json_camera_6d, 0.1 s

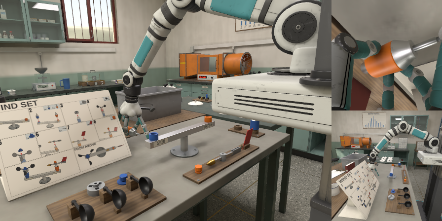R -172 95 1035, -12 92 37, -73 17 -66, 37, tips 0 -27 145, 101 -33 139, 14 24 146, -13 23 145, -102 -33 138. Base. Camera 380, -3 -97 -22
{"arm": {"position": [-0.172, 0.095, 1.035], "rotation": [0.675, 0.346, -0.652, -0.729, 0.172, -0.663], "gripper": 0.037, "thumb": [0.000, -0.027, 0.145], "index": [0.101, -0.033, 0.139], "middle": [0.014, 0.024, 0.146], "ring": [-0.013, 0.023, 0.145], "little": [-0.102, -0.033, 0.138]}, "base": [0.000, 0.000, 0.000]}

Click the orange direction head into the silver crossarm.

{"arm": {"position": [-0.157, 0.049, 1.034], "rotation": [0.676, 0.344, -0.652, -0.728, 0.173, -0.663], "gripper": 0.023, "thumb": [0.000, 0.012, 0.115], "index": [0.097, -0.031, 0.142], "middle": [-0.004, -0.009, 0.122], "ring": [0.002, -0.008, 0.123], "little": [-0.097, -0.032, 0.141]}, "base": [0.000, 0.000, 0.000]}
